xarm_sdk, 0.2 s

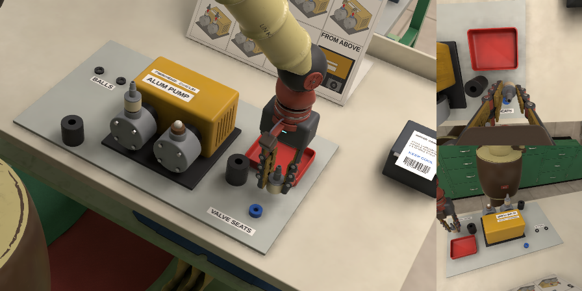R 542 -351 865, -1 0 -100, 5 -100 0, 30. Camera -322 -680 1880, 61 33 -72, 55 -83 9
arm.set_servo_cartesian([542.1, -350.7, 865.1, -180.0, 0.4, 2.9])
arm.set_gripper_position(196)

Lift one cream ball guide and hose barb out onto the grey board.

arm.set_servo_cartesian([542.3, -350.0, 850.1, -179.9, 0.5, 2.9])
arm.set_gripper_position(143)
